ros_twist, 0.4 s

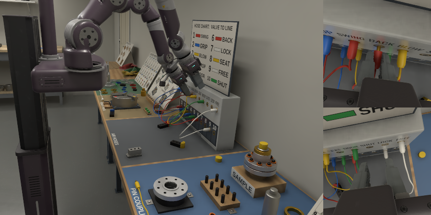R 547 -94 288, 54 1 -84, 1 -100 0, 30. L 580 99 195, 58 1 -81, 1 -100 0, 14. Base. Camera 23 -1125 550, 31 90 -31, 95 -31 4

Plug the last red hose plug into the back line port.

right_twist: {linear: {x: -0.001, y: -0.001, z: 0.000}, angular: {x: 0.00, y: 0.00, z: 0.00}}
right_gripper: {position: 0.030}
left_twist: {linear: {x: 0.019, y: -0.001, z: 0.002}, angular: {x: 0.00, y: 0.00, z: 0.00}}
left_gripper: {position: 0.000}
cmd_vel: {linear: {x: 0.000, y: 0.000}, angular: {z: 0.000}}
